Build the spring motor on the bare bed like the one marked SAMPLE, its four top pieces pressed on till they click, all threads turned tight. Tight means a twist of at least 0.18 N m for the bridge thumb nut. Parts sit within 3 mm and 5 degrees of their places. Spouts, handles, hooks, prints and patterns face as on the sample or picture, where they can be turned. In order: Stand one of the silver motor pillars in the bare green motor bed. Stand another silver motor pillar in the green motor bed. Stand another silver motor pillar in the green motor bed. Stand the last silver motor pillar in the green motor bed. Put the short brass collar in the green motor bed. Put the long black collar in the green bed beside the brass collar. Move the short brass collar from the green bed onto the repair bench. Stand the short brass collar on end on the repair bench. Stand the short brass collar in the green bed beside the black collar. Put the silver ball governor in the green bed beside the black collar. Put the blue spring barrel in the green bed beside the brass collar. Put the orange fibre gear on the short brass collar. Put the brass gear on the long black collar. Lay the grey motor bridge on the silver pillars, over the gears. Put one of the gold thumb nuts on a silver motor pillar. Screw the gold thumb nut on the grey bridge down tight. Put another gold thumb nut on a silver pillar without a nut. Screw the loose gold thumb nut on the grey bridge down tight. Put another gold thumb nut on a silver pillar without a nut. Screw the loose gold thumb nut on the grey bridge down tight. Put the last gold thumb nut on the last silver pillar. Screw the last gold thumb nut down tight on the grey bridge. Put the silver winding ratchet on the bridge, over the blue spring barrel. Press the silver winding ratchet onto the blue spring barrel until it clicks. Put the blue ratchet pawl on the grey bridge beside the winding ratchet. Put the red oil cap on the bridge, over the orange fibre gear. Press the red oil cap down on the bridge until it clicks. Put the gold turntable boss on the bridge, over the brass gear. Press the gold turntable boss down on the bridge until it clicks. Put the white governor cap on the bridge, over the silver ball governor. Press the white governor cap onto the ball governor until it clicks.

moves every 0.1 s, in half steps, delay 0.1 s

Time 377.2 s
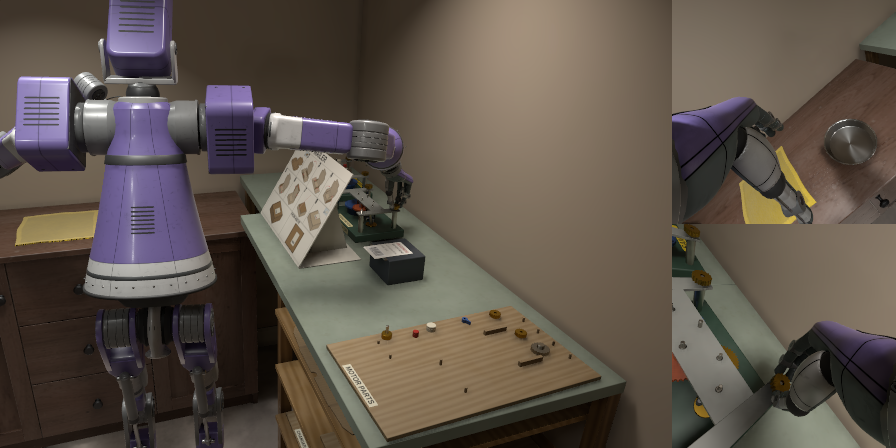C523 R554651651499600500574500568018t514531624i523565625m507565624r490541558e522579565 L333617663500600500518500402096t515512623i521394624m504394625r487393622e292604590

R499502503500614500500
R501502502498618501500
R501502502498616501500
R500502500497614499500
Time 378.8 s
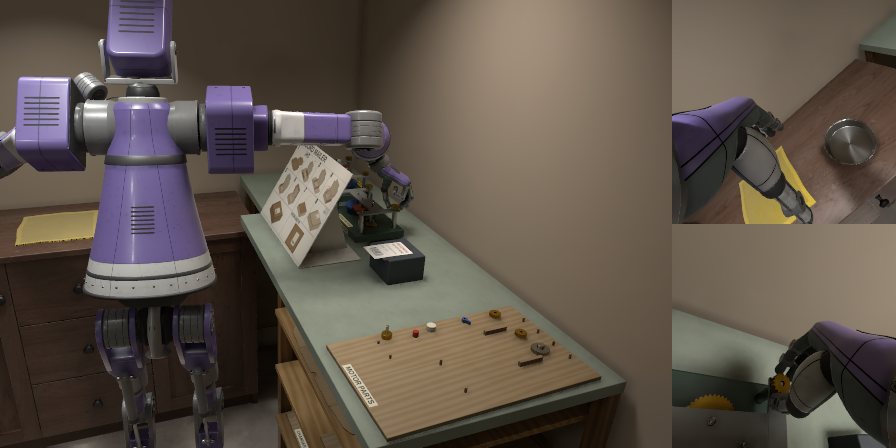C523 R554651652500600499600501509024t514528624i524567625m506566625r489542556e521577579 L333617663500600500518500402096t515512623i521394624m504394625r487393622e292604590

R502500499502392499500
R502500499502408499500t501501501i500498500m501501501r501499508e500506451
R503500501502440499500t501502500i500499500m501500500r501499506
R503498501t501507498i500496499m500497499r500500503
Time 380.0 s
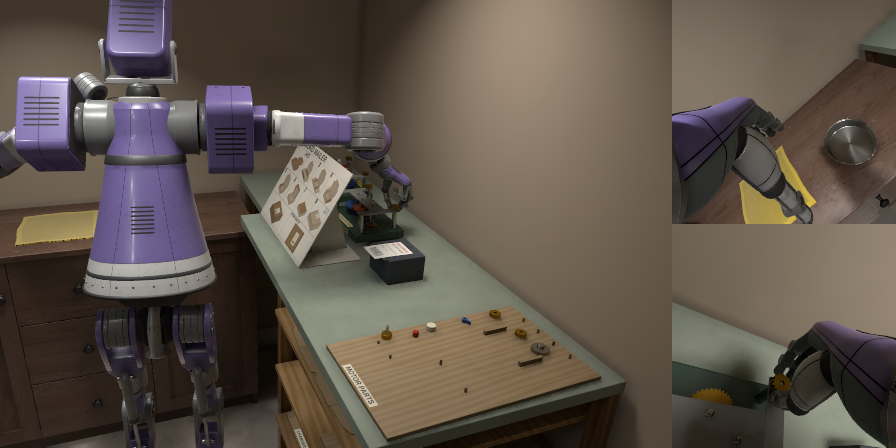C523 R554651652499600501600501508018t514531624i524565625m506564625r490540560e521577581 L333617663500600500518500402096t515512623i521394624m504394625r487393622e292604590

R500500500498608501500t502511497i498493498m500496499r500501498e454494613
R500502500498596501500t502509497i498495498m500497499
R500500500500562500500t501504499i500498500m500499500
Rt499500500i501500500m500501500r500500501
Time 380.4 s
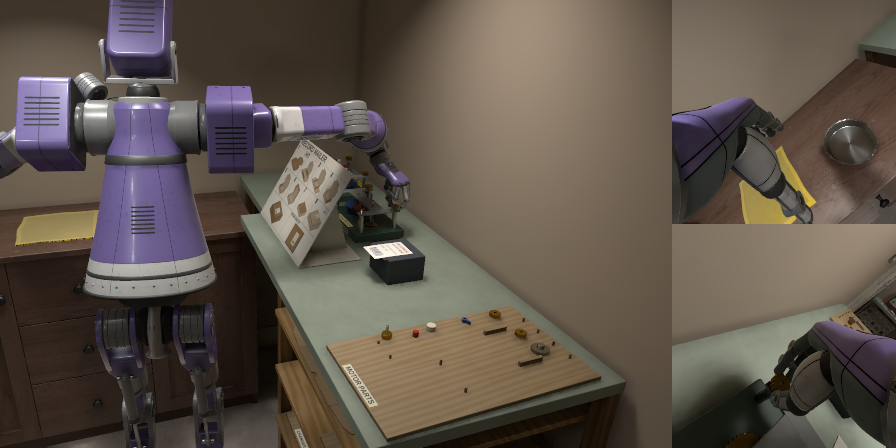C523 R554651652499600500577501436018t515531624i524565625m506564625r490542557e512576603 L333617663500600500518500402096t515512623i521394624m504394625r487393622e292604590

R500500500500480500500t500499500i501501500m500501500
R502500499499440498500t500498500i500501500m500502500
R502500499500408500500t500498500i500502500m500502500
R499500498500392500500
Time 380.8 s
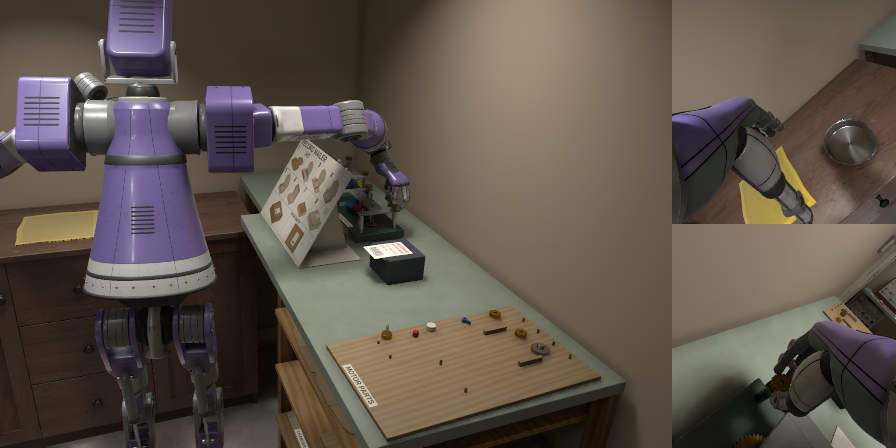C523 R554651652499600500571501429021t515529624i525567625m506565625r490542558e513576601 L333617663500600500518500402096t515512623i521394624m504394625r487393622e292604590

R499500498502388499500i500501500
R499498498502384499500m500499500
R501498497501384502500t500499500i499500500m500499500r500499503e520514387
R502500499501382502500m500501500r500499505
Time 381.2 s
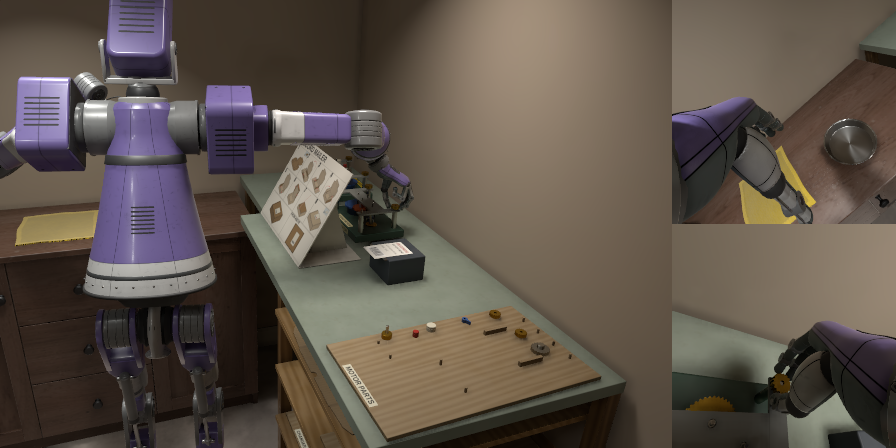C523 R554651652500600500600500507025t515528624i525568626m506567625r490542558e521577579 L333617663500600500518500402096t515512623i521394624m504394625r487393622e292604590

R502500499503392501500m500501500
R502500499502404499500t500500501i499498500m500499501r500500506e500504446
R503498501502438499500t501501500m500499500r500500504
R503498501503472501500t501506499i499496499m500497499r500500501
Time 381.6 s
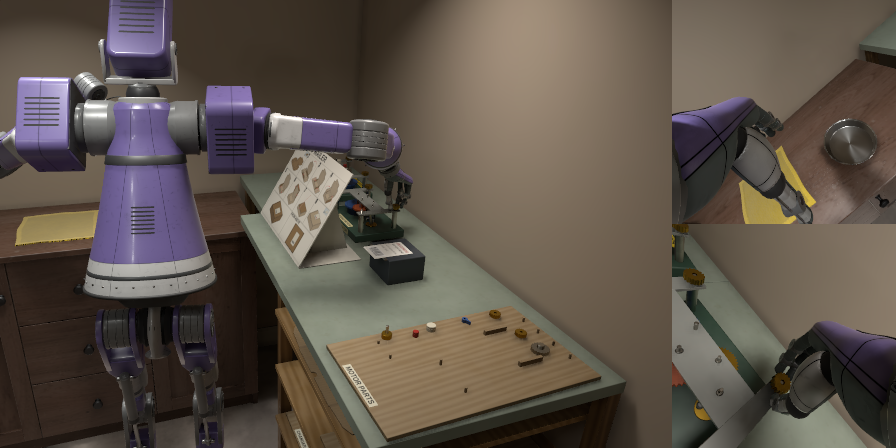C523 R554651651500600499567501574026t515527624i524568626m506568625r490540563e522579564 L333617663500600500518500402096t515512623i521394624m504394625r487393622e292604590

R500500500501518502500t501512497i499493498m500495498r500500497
R500500500500560500500t501515495i499492497m500493497
R498500501500590500500t501513496r500500497
R501500502500606500500t502513496i499492498m500492497r500500497
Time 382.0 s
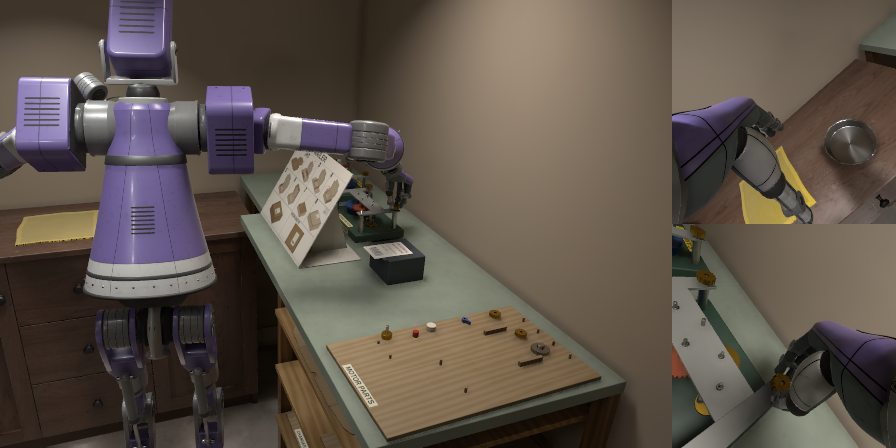C523 R554651651499600500572501570019t515531623i523565625m506566625r490541563e522579564 L333617663500600500518500402096t515512623i521394624m504394625r487393622e292604590

R501498502500612500500
R501498502499618498500t502511497m500494498r500500497
R501500502499618498500t502513496m500494498r500501497
R501500502500616500500e464488621
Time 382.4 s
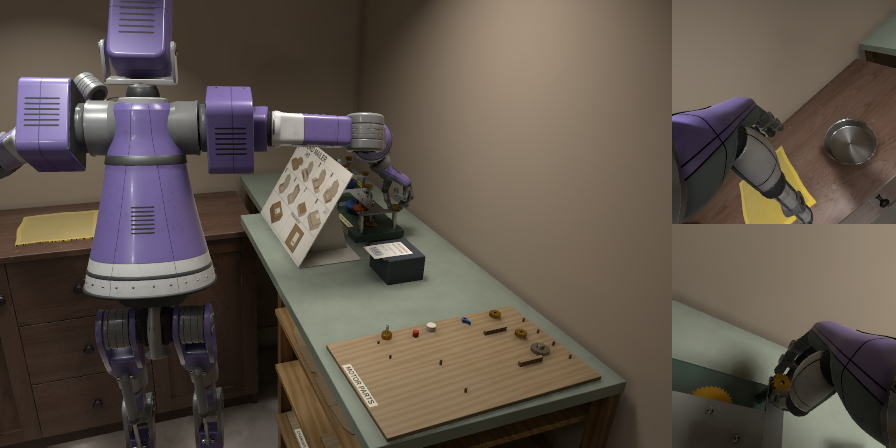C523 R554651652499600501600501500018t515531623i524565625m506565624r490541560e521577580 L333617663500600500518500402096t515512623i521394624m504394625r487393622e292604590

R500500500498606501500t502514496r500501498
R500498500498594501500t502512496
R500500500497566499500t501506498i499497499m500497499
R500500500500532500500t500500499i500501500m500501500r500500501
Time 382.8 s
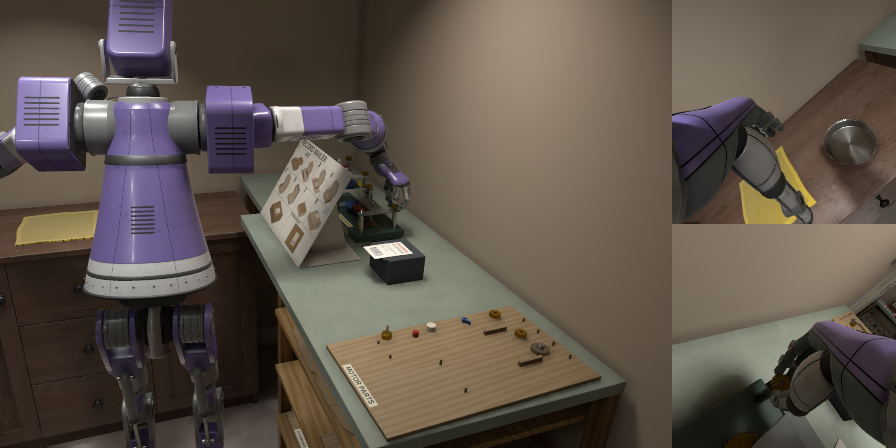C523 R554651652499600500578501437018t515531624i524564625m506565624r490542557e512576603 L333617663500600500518500402096t515512623i521394624m504394625r487393622e292604590

R499500498500484500500t500499500
R499498498500444500500t500499500i500501500m500501500
R501498497502412499500
R502500499502396499500
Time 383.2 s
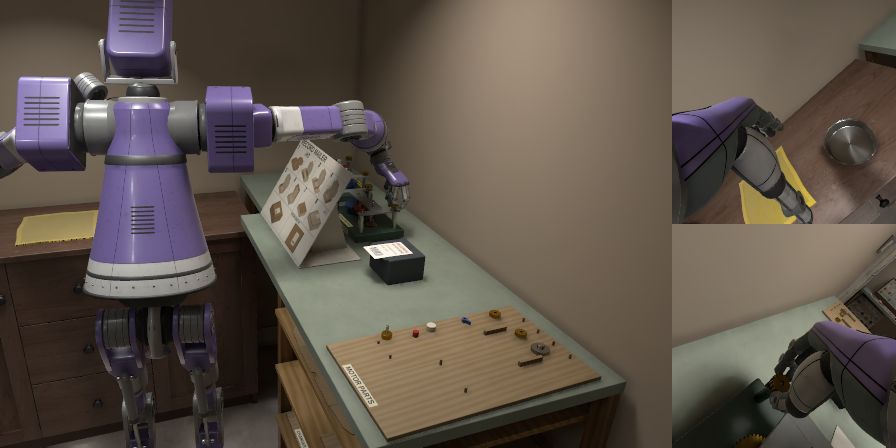C523 R554651652500600500575500434022t516529623i524566625m506566625r490542558e513576602 L333617663500600500518500402096t515512623i521394624m504394625r487393622e292604590

R501500497500386500500
R500500500500382500500
R499500498503382501500e521516384
R499500498503384501500
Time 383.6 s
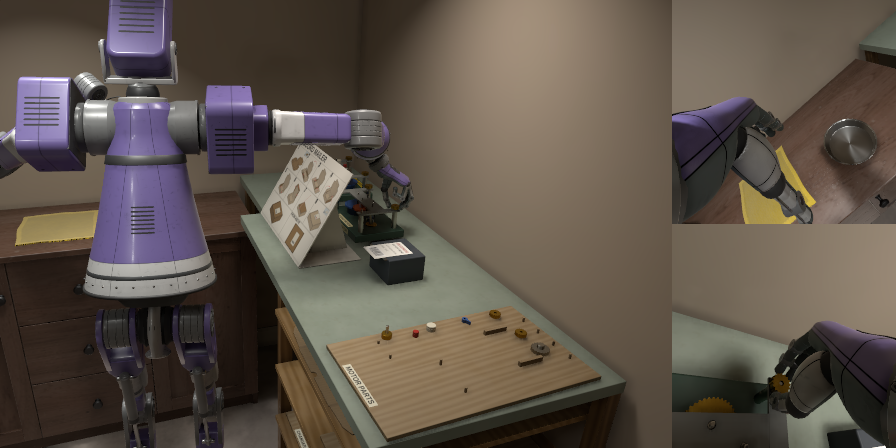C523 R554651652500600499600500505023t515528623i524567625m506566625r490542558e521577580 L333617663500600500518500402096t515512623i521394624m504394625r487393622e292604590

R502498499502390499500e505514420
R502498499502400499500t500498501i500501500m500500501r500499505
R502500499502432499500m500501501r500498508
R502500499502466499500t500504499i499498499m500498499r500499506
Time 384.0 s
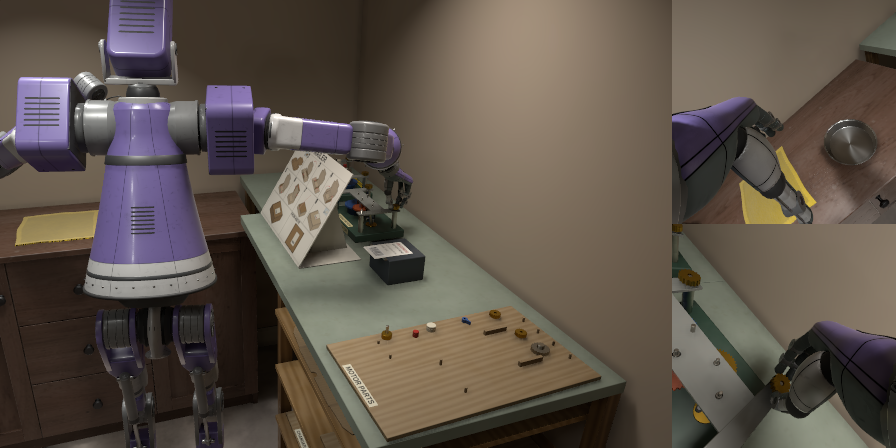C523 R554651651500600500569500572023t515529624i524567625m506567625r490541559e522579564 L333617663500600500518500402096t515512623i521394624m504394625r487393622e292604590

R501498502t501512497i499493499m500494498r500501500
R502500499501498502500t501516495i499491498m500492497r500500497
Rt501514496r500500497
Rt501514496m500493498r500500497
